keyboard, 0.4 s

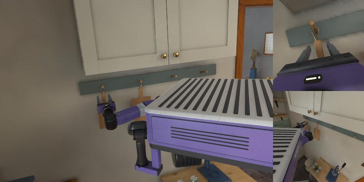R -259 363 1272, -27 -31 91, 96 0 29, 65. Camera 1888, -2 26 97, 100 9 0

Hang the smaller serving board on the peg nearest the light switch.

> a4 r4 w15
